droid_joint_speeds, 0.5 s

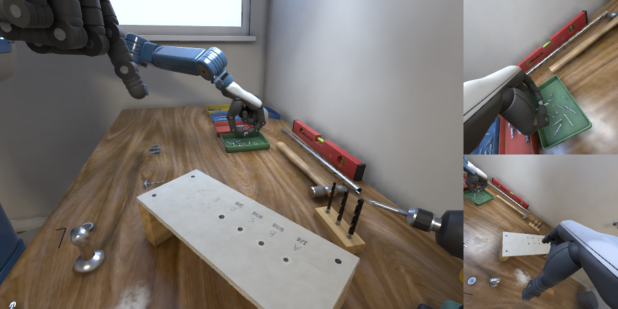R joints -15 67 38 133 69 -88 26, 520 -512 315, 0 0 -100, 100 0 0, 97, tips 21 -16 175, 22 143 178, 9 62 106, -14 57 94, -30 55 85. L joints 62 17 -75 76 32 -69 61, 873 -2 32, -2 0 -100, -100 1 2, 3, tips 24 -48 155, 26 -81 157, 9 -63 91, -14 -60 82, -31 -58 74. Torso joints 373. Camera 640 -797 361, 20 87 -45, 98 -22 1

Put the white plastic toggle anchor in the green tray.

[0.00, 0.00, 0.00, 0.00, 0.00, 0.00, 0.00, 0.29, 0.000, 0.000, 0.000, 0.000, 0.000, 0.000, 0.000, 0.000, 0.000, 0.000, 0.000, 0.000, 0.000, 0.000, 0.000, -0.01, -0.01, 0.00, -0.05, -0.01, 0.03, -0.01, 1.00, 0.000, 0.000, 0.000, 0.000, 0.000, 0.000, 0.000, 0.000, 0.000, 0.000, 0.000, 0.000, 0.000, 0.000, 0.000, 0.000]
